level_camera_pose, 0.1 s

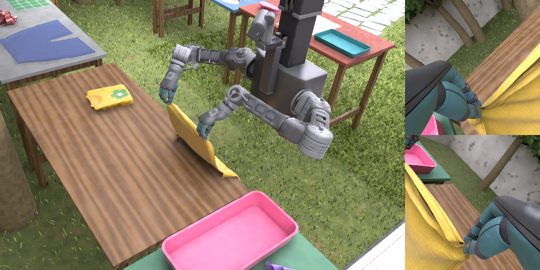R -89 1031 1491, -6 99 -12, -46 -13 -88, 0, tips 15 37 125, 21 51 126, 4 51 127, -12 47 121. L 73 1031 1265, -11 99 -4, 94 12 32, 0, tips 16 -40 125, 21 -51 126, 9 -53 126, -12 -47 122. Base. Camera 1335, 4 63 77, 100 -6 0
R478758623494599488454487412000t500500500i500500500m500500500r500500500 L518758566489599496594512532000t500500500i500500500m500500500r500500500 B500500500

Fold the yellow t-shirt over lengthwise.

R472766618495599489454488412000t506546474i497472485m502484491r500501501 L513766562490599496594511532000t506455472i497528485m496514492r500499500
